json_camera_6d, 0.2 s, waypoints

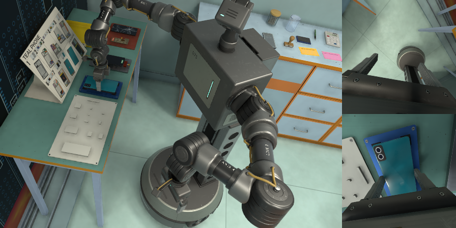R -368 -164 1581, -15 62 77, 12 -76 63, 80. L 1 278 1037, -15 62 77, -46 -74 50, 110. Base. Camera 2011, 15 -62 -77
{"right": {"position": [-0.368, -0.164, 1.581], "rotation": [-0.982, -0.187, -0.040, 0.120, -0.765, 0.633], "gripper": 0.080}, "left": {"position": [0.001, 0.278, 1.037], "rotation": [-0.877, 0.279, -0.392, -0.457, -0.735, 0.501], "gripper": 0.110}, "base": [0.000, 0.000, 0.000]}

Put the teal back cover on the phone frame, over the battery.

{"right": {"position": [-0.366, -0.161, 1.585], "rotation": [-0.982, -0.187, -0.040, 0.120, -0.765, 0.633], "gripper": 0.074}, "left": {"position": [0.001, 0.278, 1.037], "rotation": [-0.877, 0.278, -0.392, -0.457, -0.735, 0.500], "gripper": 0.110}, "base": [0.000, 0.000, 0.000]}
